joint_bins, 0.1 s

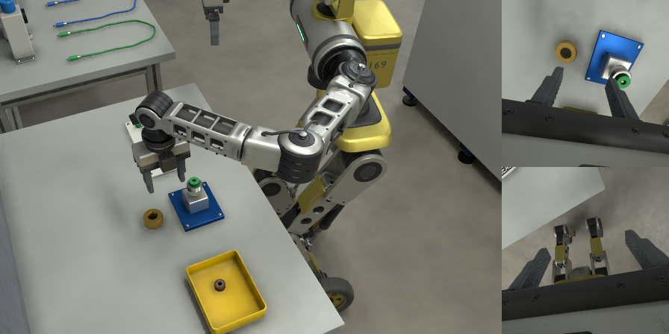R joints 97 33 -62 117 -69 115 -89, 323 -111 233, 0 0 -100, 0 -100 0, 110. L joints 105 55 -99 89 -81 93 141, 481 312 126, -1 0 -100, -95 -30 1, 63. Torso joints 378. Base. Camera 456 1141 1054, -13 -67 -73, -99 17 2

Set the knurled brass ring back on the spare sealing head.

128 128 128 128 128 128 128 255 122 123 127 116 126 122 125 145 128 128 128 128
